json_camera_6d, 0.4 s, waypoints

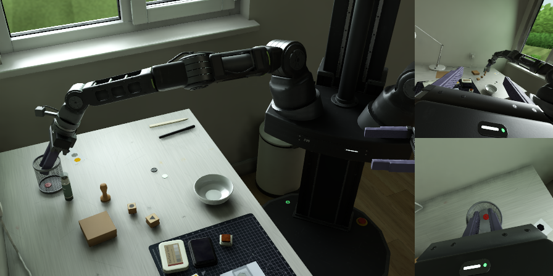R -492 89 1463, -50 78 38, -30 -57 76, 24. L 388 23 1129, -99 -2 14, 12 -60 79, 110. Camera 1025, 0 -80 -60
{"right": {"position": [-0.492, 0.089, 1.463], "rotation": [-0.812, -0.264, -0.520, -0.302, -0.571, 0.763], "gripper": 0.024}, "left": {"position": [0.388, 0.023, 1.129], "rotation": [-0.069, -0.798, -0.599, 0.124, -0.603, 0.788], "gripper": 0.110}}

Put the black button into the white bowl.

{"right": {"position": [-0.478, 0.037, 1.430], "rotation": [-0.798, -0.293, -0.528, -0.295, -0.574, 0.764], "gripper": 0.024}, "left": {"position": [0.388, 0.023, 1.129], "rotation": [-0.068, -0.798, -0.599, 0.124, -0.602, 0.789], "gripper": 0.110}}
